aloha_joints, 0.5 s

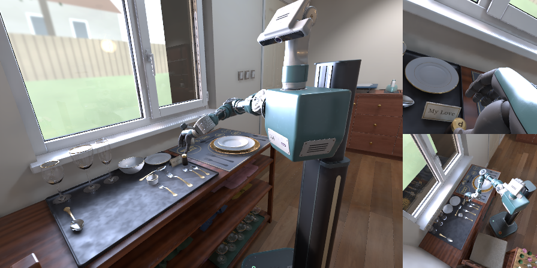R joints 26 79 -42 137 20 -103 121, 429 -369 865, 33 -14 -93, 34 -90 26, 51, tips 15 14 125, 21 79 125, 4 79 126, -13 80 121, -27 82 109. Torso joints 603. Base. Camera 434 586 1245, -11 -95 -31, -99 13 -7
[0.460, 1.372, -0.731, 2.386, 0.347, -1.792, 2.113, 0.53, 0.015, 0.014, 0.125, 0.021, 0.079, 0.125, 0.004, 0.079, 0.126, -0.013, 0.080, 0.121, -0.027, 0.082, 0.109, 0.603, 0.000, 0.000, 0.000]

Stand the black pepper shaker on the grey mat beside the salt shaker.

[0.404, 1.333, -0.840, 2.319, 0.220, -1.720, 2.187, 0.53, 0.015, 0.013, 0.125, 0.021, 0.079, 0.125, 0.004, 0.079, 0.126, -0.013, 0.080, 0.121, -0.027, 0.081, 0.109, 0.605, 0.000, 0.000, 0.000]
